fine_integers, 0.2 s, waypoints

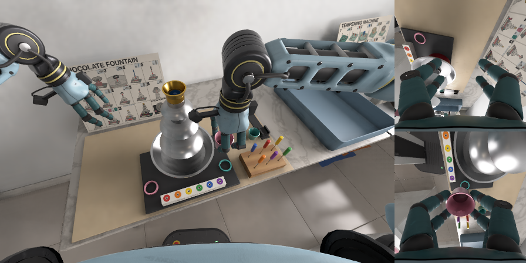R 354 -87 288, 2 -1 -100, 98 17 1, 33, tips 19 -24 130, 19 25 131, -19 22 130, -19 -22 130. L 483 279 279, 11 -23 -97, 91 42 0, 65, tips 18 40 131, 19 -41 131, -19 -40 131, -19 40 131. Base. Head -3 54. Camera 126 -3 641, 59 -3 -81, -5 -100 0
35411,-8682,28819,20101,23925,64,3287,1871,-2433,13040,1857,2475,13062,-1857,2227,13011,-1857,-2190,12999,48295,27921,27924,15703,24577,-2070,6463,1830,4021,13108,1857,-4062,13117,-1857,-3958,13093,-1857,3952,13072,0,0,0,-467,9410

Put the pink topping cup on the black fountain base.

31761,-2694,29536,18812,25053,-26,1818,1850,-1629,12847,1857,1016,12675,-1857,1242,12727,-1857,-1199,12710,48316,27949,27908,15701,24588,-2079,6455,1831,4003,13108,1857,-4067,13132,-1857,-3978,13090,-1857,3972,13069,10,-1,-5,-493,9409
